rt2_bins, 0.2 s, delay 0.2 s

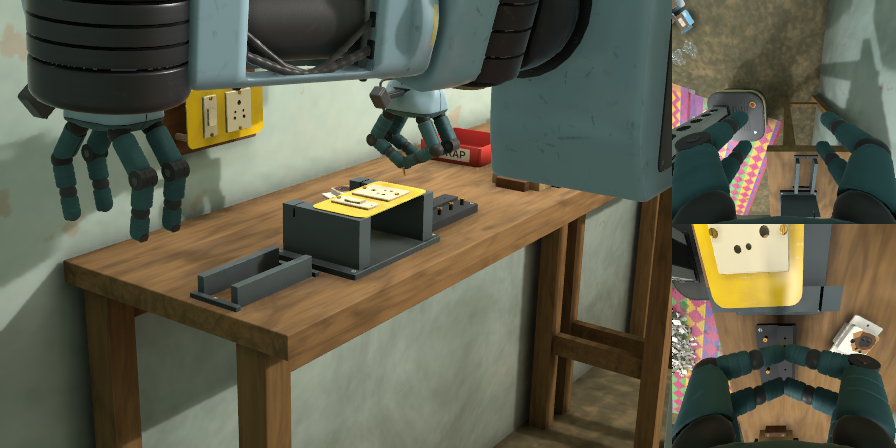R 439 -231 77, 0 0 -100, 100 0 0, 0, tips 19 -5 109, 19 7 110, -19 5 108, -19 -5 108. L 380 328 165, 0 0 -100, 100 0 0, 75, tips 19 46 131, 19 -45 131, -19 -45 131, -19 45 131. Base. Camera -311 898 434, 59 -75 -31, -79 -62 0

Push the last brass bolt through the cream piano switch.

0 114 164 128 128 127 128 255 128 128 128 128 128 128 128 128 128 128 128 128 128 128 128 128 128 128 84 128 128 128 128 128 128 128 128 128 128 128 128 128 128 128
